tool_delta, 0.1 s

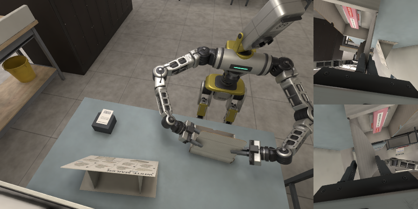R 230 831 394, 86 42 -30, 33 0 94, 55. L 385 832 336, -86 42 30, -33 0 -95, 8. Base. Camera 1008, -1 79 61, 100 1 0

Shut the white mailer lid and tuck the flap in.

R500500500501500500460 L500499502501500500493 B500500500
